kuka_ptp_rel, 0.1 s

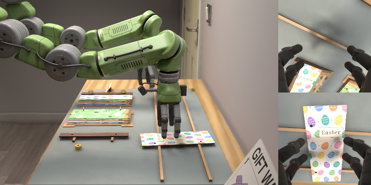R joints 0 39 15 52 131 132 37, 649 -198 860, 0 0 -100, -8 100 0, 73, tips 18 -45 146, 18 44 147, -18 45 147, -18 -44 147. L joints 0 17 50 42 127 139 -119, 601 199 884, 0 0 -100, 41 -91 0, 86, tips 18 51 147, 18 -51 147, -18 -51 147, -18 51 147. Torso joints 685. Base. Camera 575 -1206 1289, -1 95 -30, 100 1 -1

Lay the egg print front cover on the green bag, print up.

R: PTP_REL {A1 -0.22, A2 1.95, A3 -2.21, A4 -1.44, A5 1.91, A6 -2.89, A7 2.12}
R: GRIP(73.7)
L: PTP_REL {A1 0.00, A2 0.07, A3 -0.08, A4 -0.02, A5 0.03, A6 -0.04, A7 0.03}
L: GRIP(85.9)
